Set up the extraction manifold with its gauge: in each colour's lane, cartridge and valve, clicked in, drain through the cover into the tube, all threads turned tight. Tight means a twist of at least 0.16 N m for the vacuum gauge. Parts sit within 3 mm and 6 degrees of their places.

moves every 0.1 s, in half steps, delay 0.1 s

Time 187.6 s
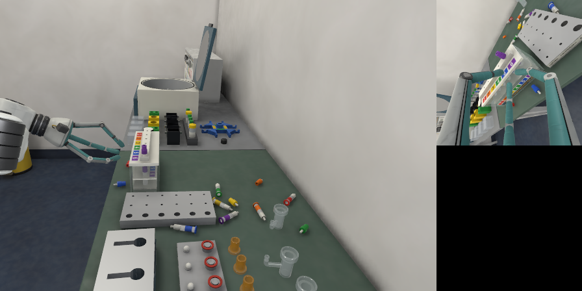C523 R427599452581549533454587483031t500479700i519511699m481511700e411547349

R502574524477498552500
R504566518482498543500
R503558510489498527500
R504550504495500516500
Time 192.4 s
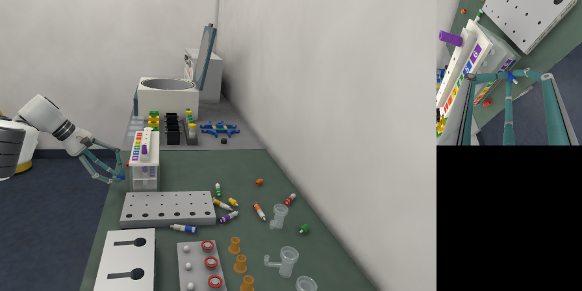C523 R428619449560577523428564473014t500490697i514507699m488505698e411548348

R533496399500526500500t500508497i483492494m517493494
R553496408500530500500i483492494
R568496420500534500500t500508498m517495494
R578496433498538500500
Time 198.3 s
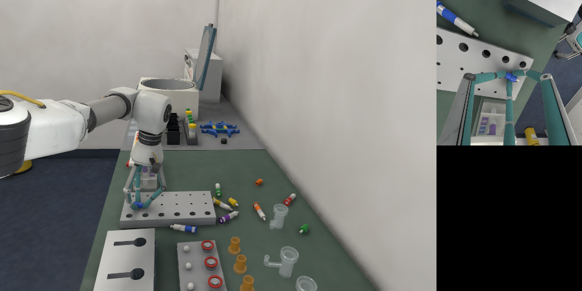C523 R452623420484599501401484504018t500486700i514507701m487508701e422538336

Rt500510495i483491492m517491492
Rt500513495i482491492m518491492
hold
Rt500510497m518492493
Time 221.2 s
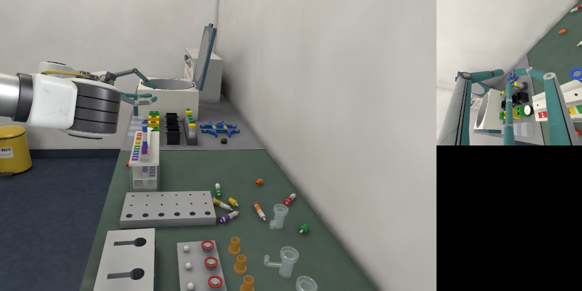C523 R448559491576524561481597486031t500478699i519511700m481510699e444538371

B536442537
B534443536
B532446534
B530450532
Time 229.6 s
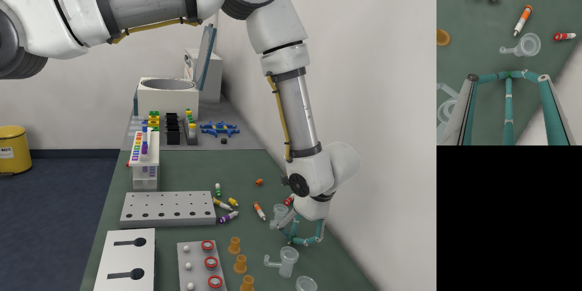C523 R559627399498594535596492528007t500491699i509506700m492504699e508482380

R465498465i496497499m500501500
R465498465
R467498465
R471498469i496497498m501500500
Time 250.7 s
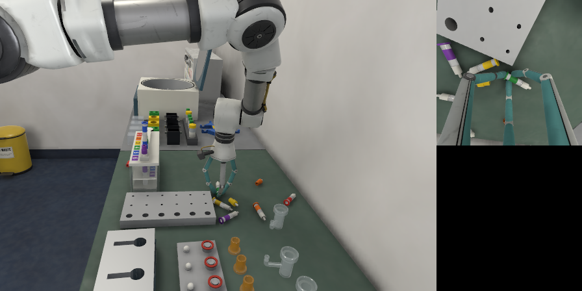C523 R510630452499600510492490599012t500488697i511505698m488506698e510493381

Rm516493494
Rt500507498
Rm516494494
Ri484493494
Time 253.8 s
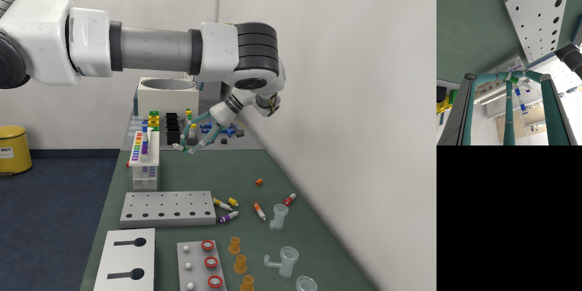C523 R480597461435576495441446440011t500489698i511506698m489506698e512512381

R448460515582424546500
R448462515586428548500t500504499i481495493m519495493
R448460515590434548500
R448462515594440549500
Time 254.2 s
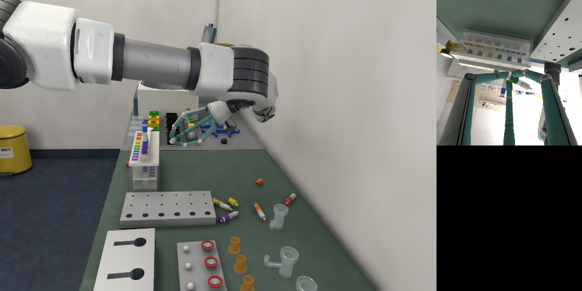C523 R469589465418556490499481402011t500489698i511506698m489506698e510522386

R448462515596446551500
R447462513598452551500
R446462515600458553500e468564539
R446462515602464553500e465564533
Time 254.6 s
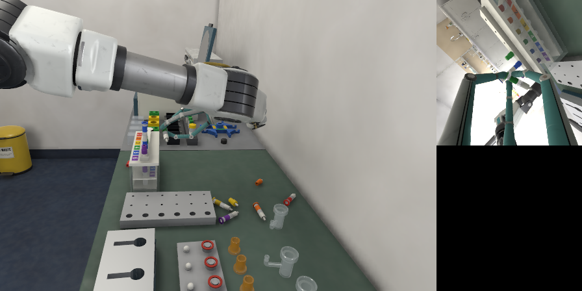C523 R460581468408536486529540413011t500489698i511506698m489506698e506533392

R446460515603470556500e461566533
R449462513598478553500
R453468512590484548500
R461478508573492541500
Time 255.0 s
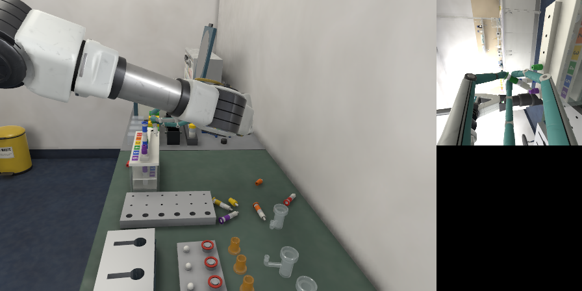C523 R451573471402514483520589459011t500489698i511506698m489506698e501543396

R467490505557496531500
R480510502536498519500
R488524499521498512500
R494522497
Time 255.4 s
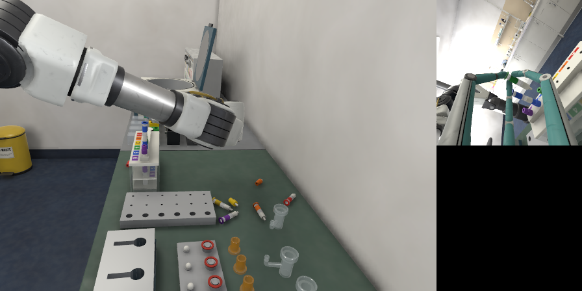C523 R445571473402500482501600496011t500489698i511506698m489506698e496550399

hold
hold
R497498494
Rt500503499
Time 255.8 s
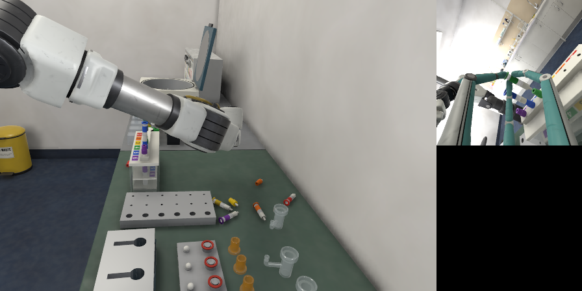C523 R445574473402498481498600500011t500489698i511506698m489506698e494553400

hold
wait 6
Rt500503499m520496492
hold
hold
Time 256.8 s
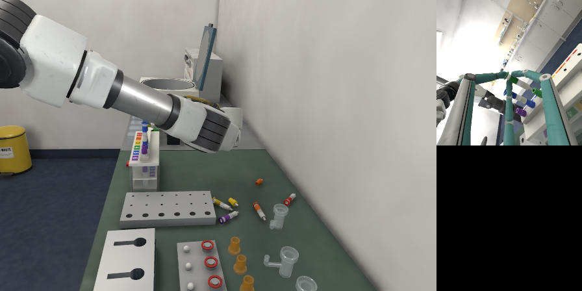C523 R445574473402499481499600500011t500489698i511506698m489506698e494553400

R497506494i481496493m518496493
R495514493
R495520493
R496518496
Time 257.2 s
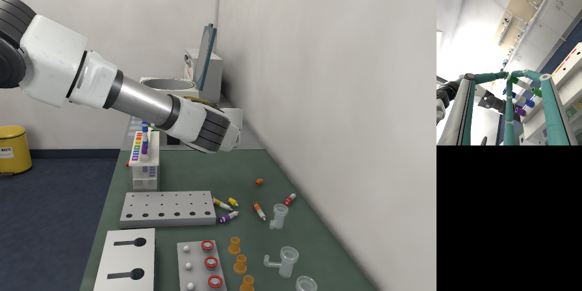C523 R445575472402499481499600500011t500489698i511506698m489507698e494554400

Rm519496493
hold
Rt500504499i480497492m520496493
hold
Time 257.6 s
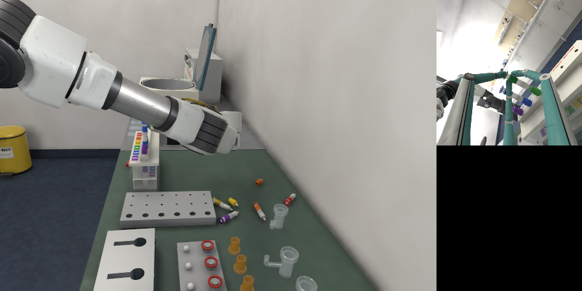C523 R444577472402498481498600500012t500487698i511505698m489505698e493555401

hold
R498510496t500512496i470492487m528493488
R498518496t500519493i464488482m535488483
R496524496i463488482m536488483
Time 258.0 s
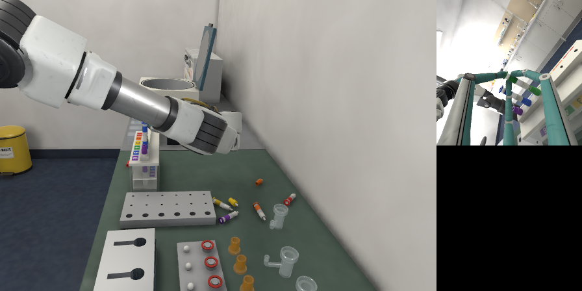C523 R444578472402498481498600500011t500488698i510504698m489505698e492555401

R496526498i463489481m536489482
R498524498
R498520498498500496500t500525490i469486484m530486485
hold
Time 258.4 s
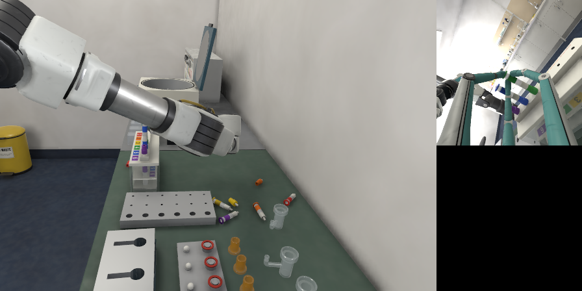C523 R444580472402498481497600500011t500486698i510502698m489502697e491557402

hold
Ri469489485m531489485
R498510496
hold
Rt500523491i471491486m529491487
Rt500520493i475493489m525493490
R500510498t500518494i477495491m522495491
Rt500516495i479496492m520496492
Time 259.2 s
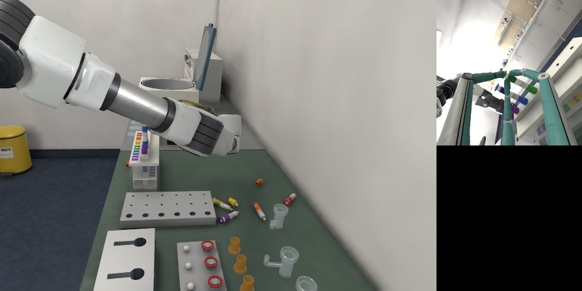C523 R444580472402498481498600500012t500485698i511500698m489501698e491557402

Rt500512497i485497495m515497495
Rt500504499i495499498m505499498
Rt500500499i500500499m500501500
Rt500500499i501501500m499501500
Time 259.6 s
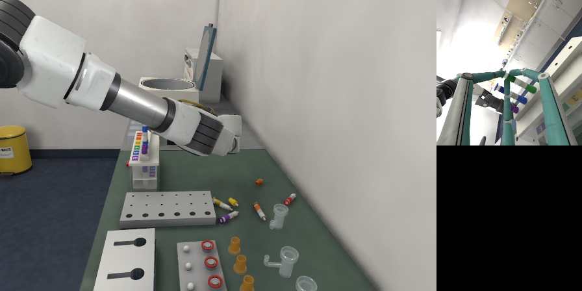C523 R445581473402498481499600500015t500482699i512500698m488500698e490557403

Rt500501499i501502500m499502500
hold
Rt500501499i502503500m498503500
R496492496t500498500i506507501m494507501
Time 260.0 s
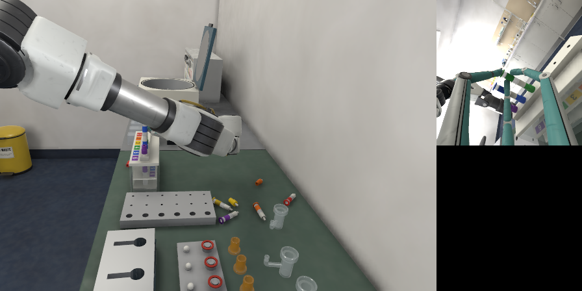C523 R445582473402499481499600500020t500478699i513501698m486501698e490557402

R496486496t500497500i506508501m494508501
R496478496t500497501i504507501m496506501
R496476496m499503501
R496480496t500501501m500502501
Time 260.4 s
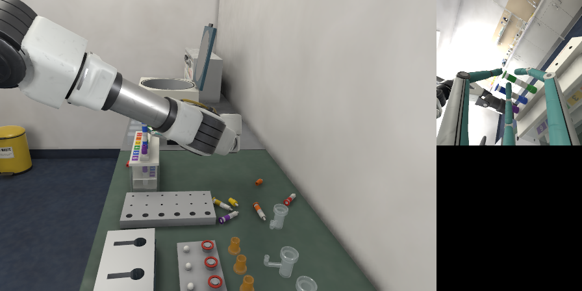C523 R445580473402499481499600500033t500475699i519510699m481510699e491556402

Rt500503500m500501500
hold
hold
R516488499
R534478503i501501500
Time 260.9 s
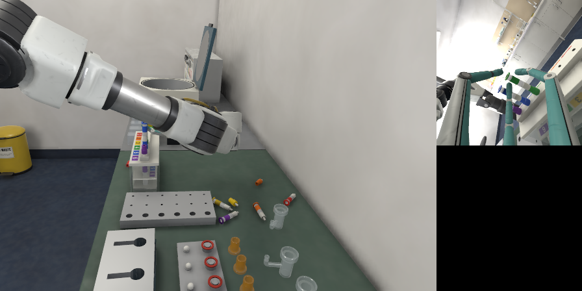C523 R444578473402499481499600499032t500477699i519511699m481511699e492555401

R546462504e500470524
R544452498502500496500i499500500m501500500e517452516
R546464482509500485500i499500500m500500501e533440495
R549488464516502473500m500500501
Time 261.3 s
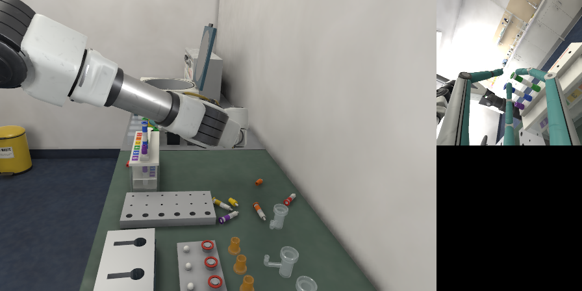C523 R451573474402500481500600500033t500477699i520511699m481511699e494550403

R560516441526500458500m499500500
R571534424533500447500m500500499
R580544411538496435500
R585550403541492429500
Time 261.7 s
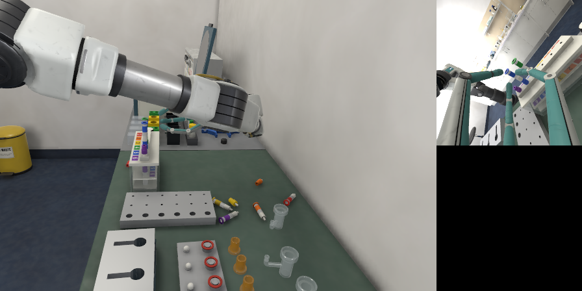C523 R462576466404523483521597513032t500477699i519511699m481511700e504536394

R585552401539488425500
R583554401537486425500e512296433
R583554401537484423500e494316435
R584556399535482423500e482344434
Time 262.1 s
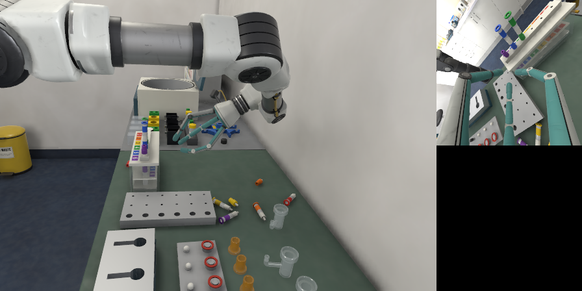C523 R476587452420559488553578533032t500477699i519511699m481511699e512503379

R584558399531480423500e474370437
R584562399527478422500e469390447
R581564401523476422500e467408465
R579564405521476424500e467424491
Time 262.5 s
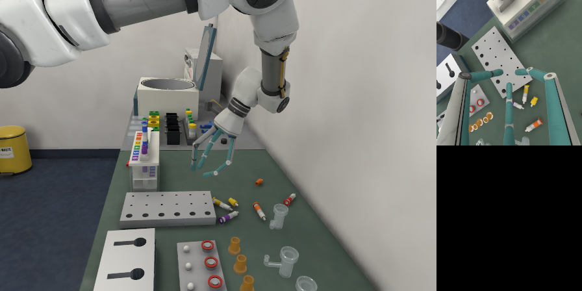C523 R496602434461592497577534554032t500477699i519511699m481511699e508476367

R566564420516478435500e474448524
R550564440513484449500
R529560465507490468500
R514554483
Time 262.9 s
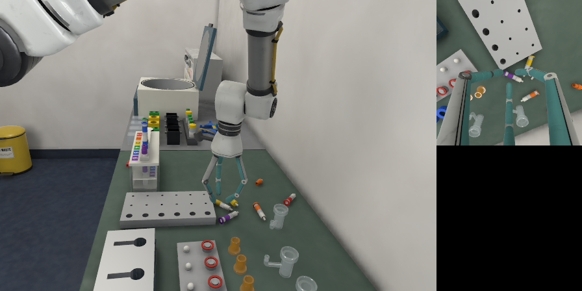C523 R511614419501600505575496566032t500477699i519511699m481511699e502464369

R503534494
R498516498
hold
hold
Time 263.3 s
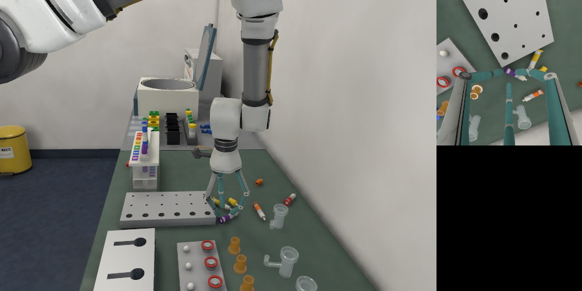C523 R513621417507600507573490568032t500477699i519511699m481511699e502467375

hold
R498498500
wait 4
R498498500
R498498502
hold
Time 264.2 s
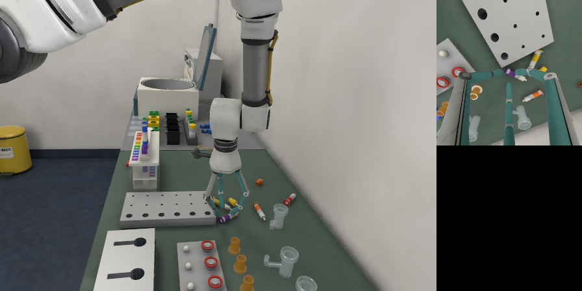C523 R513622418507600507573490567032t500477699i519511699m481511699e502467376

hold
hold
R496514498
R496530498
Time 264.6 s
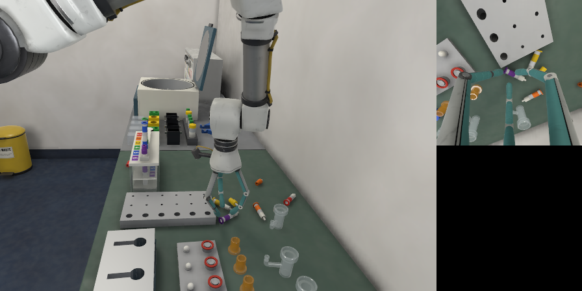C523 R513622418507600507573490567032t500477699i519511699m481511699e502467376

R496542498
R498540500
R498526500
hold
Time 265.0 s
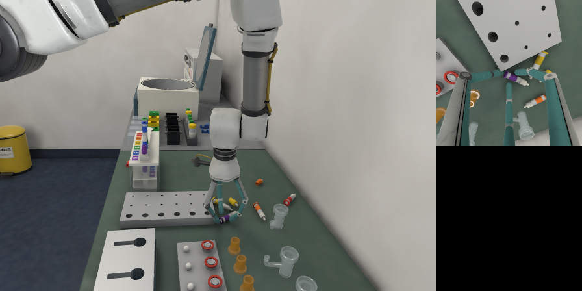C523 R513629418507600506573491568032t500478699i519511699m481511699e504472379

hold
R496498498
Rt500502500i498499500m502499500
Rt500507500i494496500m507496500
Rt500511500i490494500m510494500
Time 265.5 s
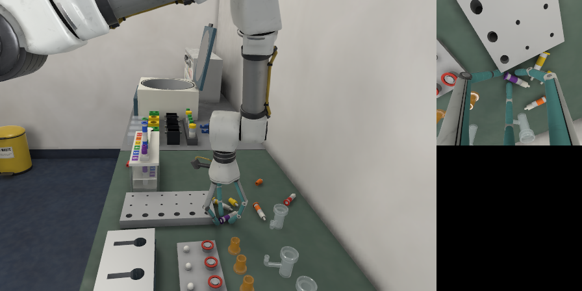C523 R513629418507600507573490568030t500479699i518511699m482511699e504473380

Rt500507500i495497500m505497500
R498498498t500503499i495497498m505497498
Rt500504498i492496497m508496497
hold
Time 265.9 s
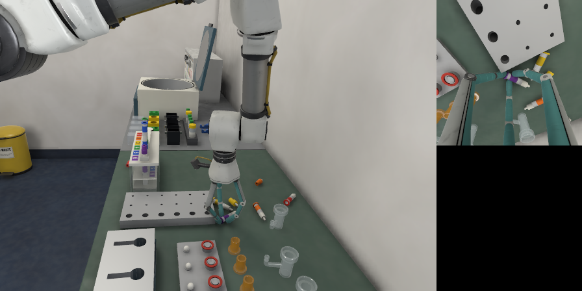C523 R513629418507600507573490568015t500487699i512507699m488507699e504473380

Rt500507498i490495497m510495497
Rt500507498i489494496m511494496
Rt500508497i487494495m513494495
Ri486493495m514493495
Rt500509497i485493494m515492494
R496494500t500510497i483492493m517492493
R496478500
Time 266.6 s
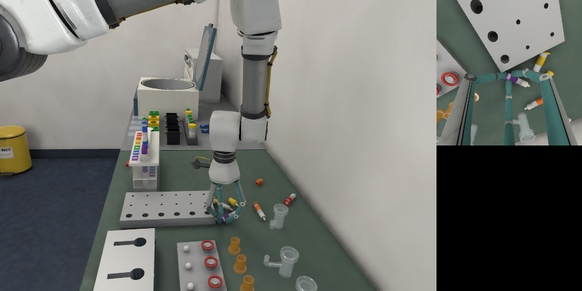C523 R513629418507600507573490567011t500489698i511505699m489505699e504473380

R494456501500500502500
R479432512499504514500
R460416524495510530500
R438412541489518549500e519518423
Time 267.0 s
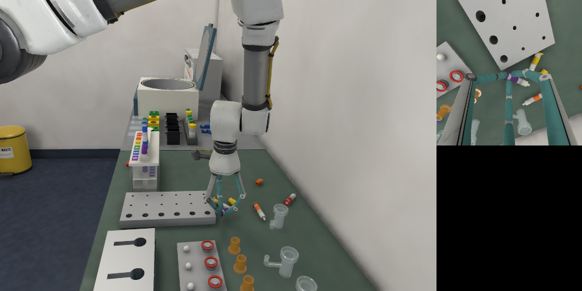C523 R511622419503600506574494567010t500491698i511505698m489505698e504469375

R421412551484522563500
R408414560479524572500
R404414566477524574500t500508497i482493493m518493493
R404416564475522574500
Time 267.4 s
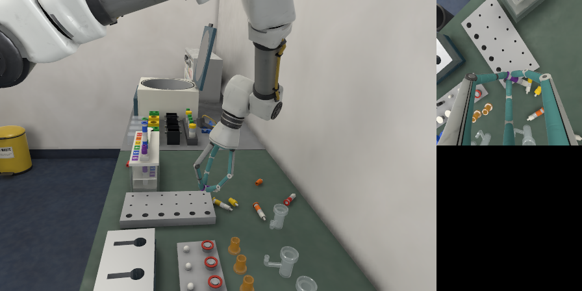C523 R495607428467595498579528555010t500491698i511505698m489505698e507473365

R404416562471520572500
R404418562467518571500
R402420559465518571500
R400424559464516569500
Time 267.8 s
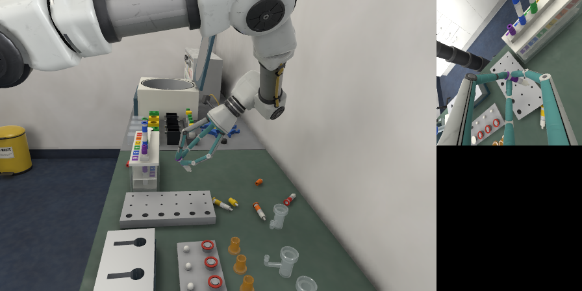C523 R479593437434575491566563540010t500491697i511506698m489506698e511486370

R400426557462512569500
R407432552462508563500
R415440547465506557500
R432456536472504546500
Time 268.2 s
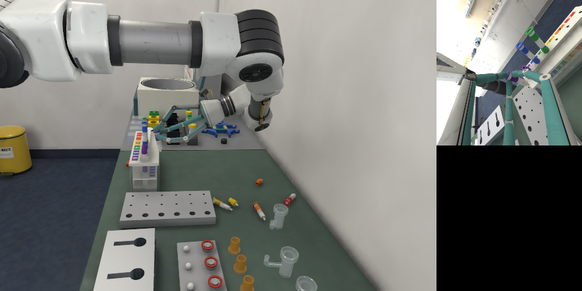C523 R460578447410539484537591518010t500491697i511506698m489506698e512507379

R447474525481502534500
R466500515488502521500t500507498i482494493m518493493
R481518506
R490520501498500504500
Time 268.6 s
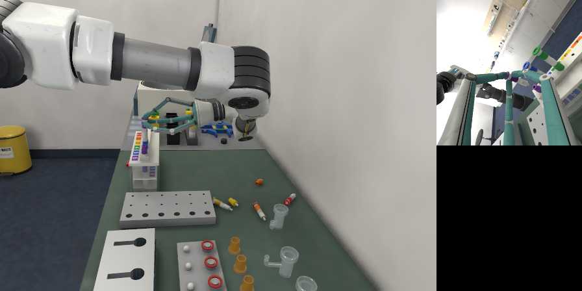C523 R450572453403514482514599503010t500491697i511506698m489506698e511521384

R494512497
R496502498500500500500
hold
R498498496i481494493m519494493
hold
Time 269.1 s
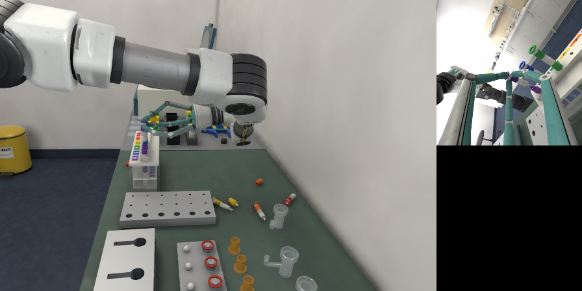C523 R449574453403513481513599502010t500491698i510506698m489506699e510524385

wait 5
R498496496
hold
hold
hold
R496496496503500494500
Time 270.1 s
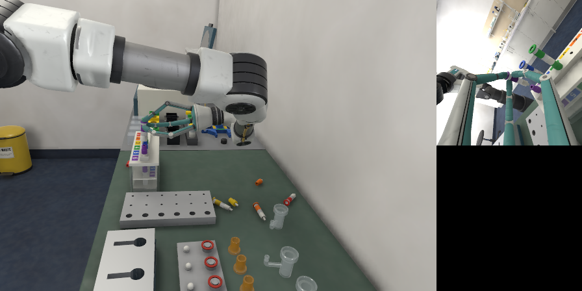C523 R449574453403513481513599502010t500491698i510506698m490506699e510524385

R496494496503500488500t500506498m520494492
R496492496503500484500
R496490496503500484500
R496494496503500488500
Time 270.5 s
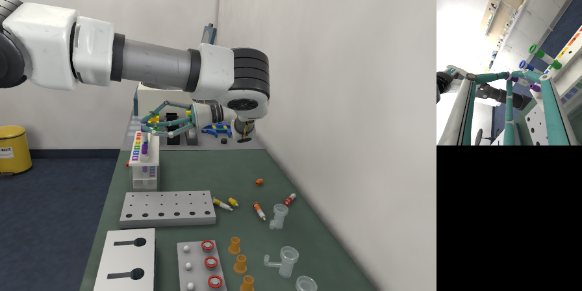C523 R449574453403519482518598504010t500491698i510506698m490506698e511521384

hold
hold
hold
R498496498
hold
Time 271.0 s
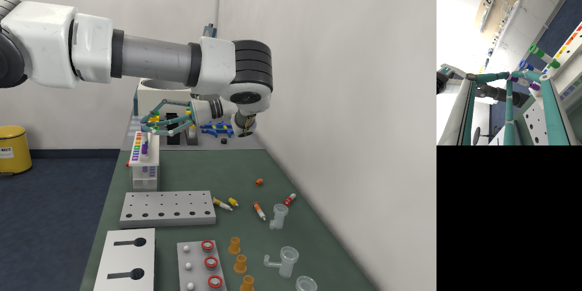C523 R449574453405524482523597505010t500491698i510506698m490506698e511518383

hold
R498504498t500505499
R498510498
R498516498
R498516498i480494492m520494492
hold
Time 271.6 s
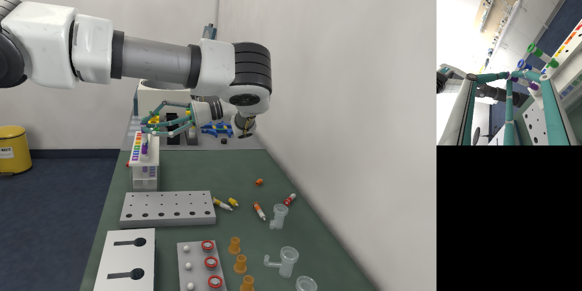C523 R449575453405524482523597505010t500491698i510506698m490506698e511520383

R498506496
hold
hold
R498502498
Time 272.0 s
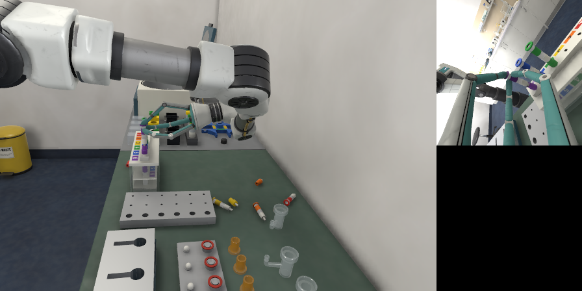C523 R449577453404523482523597505010t500490698i510505698m490505698e511521384

hold
R498506498t500513495i473491488m528491488
R498512498t500520491i465486482m536486482
R498518496t500521491i464486482
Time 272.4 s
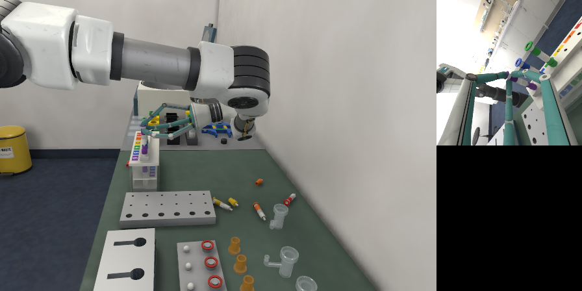C523 R449577453404523482523597505009t500490698i510505698m490505698e511521384

R498524496
R500526496i465488483
hold
hold
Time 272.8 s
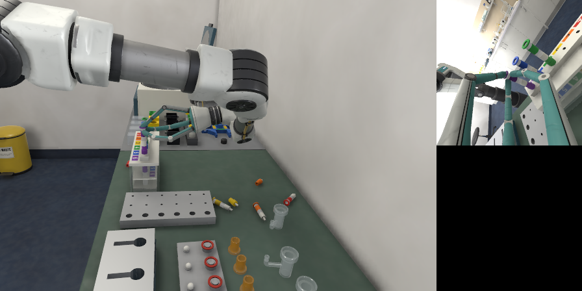C523 R449579453404523482522597505009t500488698i509502697m490502698e510523384

hold
hold
R498520498t500528489i462489481m539488480
R498526498t500530487i459487478m542487477
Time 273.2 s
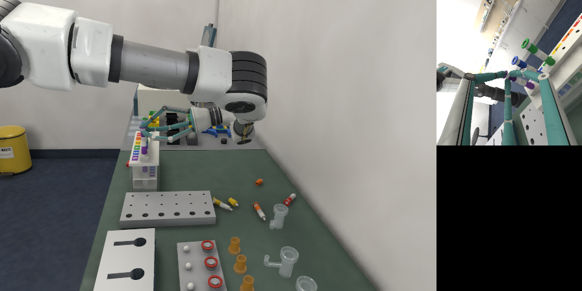C523 R449579453404522482522597505009t500487699i509501697m490501698e510523385

Rt500533485i462483478m539482478
R498524496
Rt500536484
hold
